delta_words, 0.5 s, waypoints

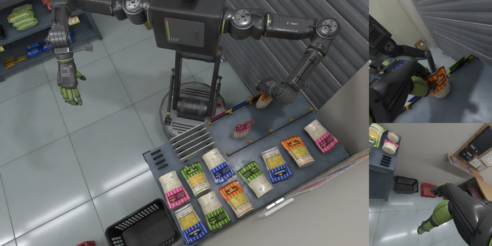R -472 925 543, 1 100 1, -3 1 -100, 96, tips 15 -12 123, 21 106 124, 4 106 125, -13 107 122, -28 104 102. L 340 1061 588, 10 99 5, 31 2 -95, 3, tips 17 -37 125, 21 -55 125, 4 -55 125, -13 -78 122, -27 -79 109. Base. Camera 1170, -4 92 39, 100 4 0

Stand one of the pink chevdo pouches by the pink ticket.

R right 0t500500500i500500500m500500500r500500500l500500500 L up 35 open 43t499521500i499478500m500477500r500500500l500500501 B500500500
